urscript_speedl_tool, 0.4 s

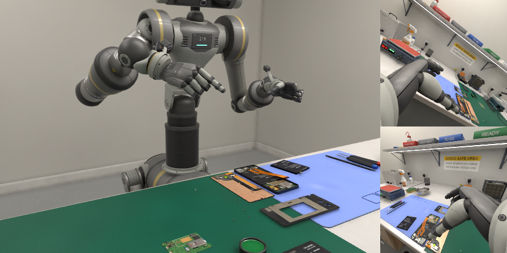R 43 81 699, 67 70 24, 54 -25 -80, 61, tips 13 -11 103, 13 89 104, 5 37 63, -9 33 56, -18 32 50. L 314 116 1005, -51 17 -84, -84 11 53, 81, tips 13 10 103, 18 -89 104, 3 -89 105, -11 -90 102, -24 -88 86. Camera 298, 0 23 97, 100 0 0

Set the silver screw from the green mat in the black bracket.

speedl(in_tool([-0.053, 0.045, 0.032, 0.36, -0.65, -0.40]), a=5) # right
rq_move(63) # right
set_thumb([0.000, 0.000, 0.000]) # right
set_index([0.000, 0.000, 0.000]) # right
set_middle([0.000, 0.000, 0.000]) # right
set_ring([0.000, 0.000, 0.000]) # right
set_little([0.000, 0.000, 0.000]) # right
speedl(in_tool([0.000, 0.000, 0.000, 0.00, 0.00, 0.00]), a=5) # left
rq_move(0) # left
set_thumb([0.000, 0.000, 0.000]) # left
set_index([0.000, 0.000, 0.000]) # left
set_middle([0.000, 0.000, 0.000]) # left
set_ring([0.000, 0.000, 0.000]) # left
set_little([0.000, 0.000, 0.000]) # left
